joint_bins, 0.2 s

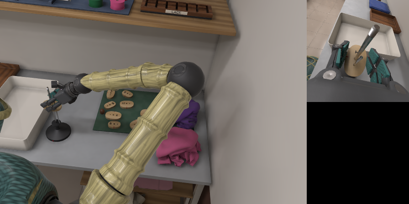R joints 127 30 53 119 -26 -17 -50, 617 125 212, 2 77 -64, 100 -3 0, 58. Torso joints 562. Base. Camera -204 -415 1058, 74 6 -67, 15 -99 8

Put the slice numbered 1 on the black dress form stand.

116 128 125 130 123 138 121 123 128 128 128 128
